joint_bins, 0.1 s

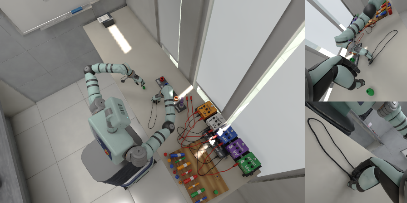R joints 85 13 -47 58 134 -119 -42, 505 73 14, 0 0 -100, -77 63 0, 18, tips 12 24 104, 18 55 105, 3 54 105. L joints 65 90 -34 123 124 -72 16, 470 225 153, 0 0 -100, -57 82 0, 19, tips 13 -24 105, 18 -55 105, 3 -55 105. Torso joints 143. Base. Camera 122 -518 1509, 22 37 -90, 76 -65 -8

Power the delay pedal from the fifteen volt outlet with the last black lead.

128 128 128 128 128 128 128 29 128 129 128 128 127 128 128 127 128 128 128 128 128 128 128 128 58 128 128 128 128 128 128 128 128 128 128 128 128 128
